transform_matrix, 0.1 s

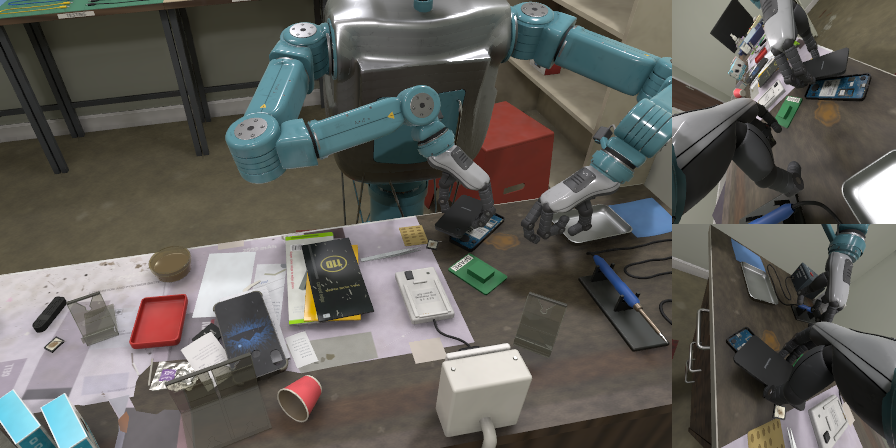R 462 12 53, 1 -2 -100, 68 73 -1, 49, tips 15 14 124, 22 78 125, 4 79 125. L 568 138 61, 5 1 -100, -12 99 0, 35, tips 15 -12 112, 15 -82 113, 6 -43 74. Base. Camera 1172 -288 646, -77 7 -63, 13 99 -5
right matrix: -0.733 0.680 0.008 0.462 0.680 0.733 -0.023 0.012 -0.021 -0.011 -1.000 0.053; gripper: 0.049; thumb: 0.015 0.014 0.124; index: 0.022 0.078 0.125; middle: 0.004 0.079 0.125
left matrix: -0.991 -0.120 0.054 0.568 -0.120 0.993 0.005 0.138 -0.054 -0.001 -0.999 0.061; gripper: 0.035; thumb: 0.015 -0.012 0.112; index: 0.015 -0.082 0.113; middle: 0.006 -0.043 0.074
base: 0.000 0.000 0.000

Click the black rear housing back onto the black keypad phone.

right matrix: -0.661 0.750 0.024 0.462 0.751 0.660 0.019 0.038 -0.001 0.030 -1.000 0.053; gripper: 0.034; thumb: 0.016 0.033 0.121; index: 0.021 0.066 0.123; middle: 0.004 0.072 0.123
left matrix: -0.991 -0.120 0.054 0.568 -0.120 0.993 0.004 0.138 -0.054 -0.002 -0.999 0.061; index: 0.015 -0.083 0.113
